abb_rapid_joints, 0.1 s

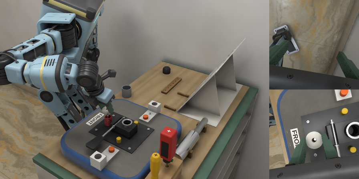R joints 111 118 -89 119 -70 78 -60, 272 -514 995, 20 34 -92, 86 -51 0, 34. L joints 21 10 -119 21 -3 -17 92, -24 279 341, -4 9 -100, 50 87 6, 110. Torso joints 448. Base. Camera 448 -1388 1648, -6 84 -54, 100 7 0
T_ROB_R: MoveAbsJ [111.1,117.6,-89.2,118.9,-69.7,78.0,-59.9], vmax, fine, tool0;
T_ROB_R: g_MoveTo 34.0;
T_ROB_L: MoveAbsJ [20.8,9.7,-119.3,21.3,-3.2,-16.6,92.4], vmax, fine, tool0;
T_ROB_L: g_MoveTo 110.0;
Set_torso [447.9];
Set_base [0.0,0.0,0.0];

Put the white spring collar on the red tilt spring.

T_ROB_R: MoveAbsJ [111.1,117.6,-89.2,118.8,-69.6,78.0,-60.2], vmax, fine, tool0;
T_ROB_R: g_MoveTo 24.0;
Set_base [-0.1,0.0,0.0];
